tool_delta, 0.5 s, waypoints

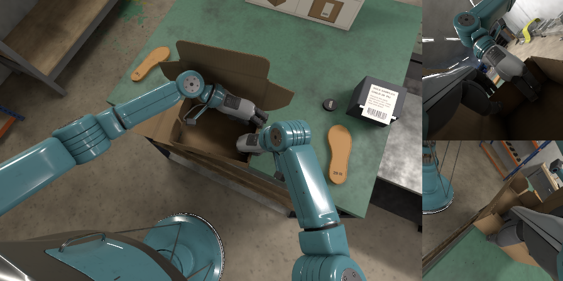R 75 684 195, 24 97 1, -91 22 34, 6, tips 15 47 123, 21 67 124, 5 69 124. L 70 623 270, 42 91 -3, -86 41 31, 28, tips 15 -26 124, 22 -69 125, 4 -69 126. Base. Camera 707, -8 94 33, 100 8 0

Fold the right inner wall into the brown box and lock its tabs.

R501501504501500500494t501508497i500493499m500501501 L502506504493500498488t500500500i499513497m500510497 B500500500
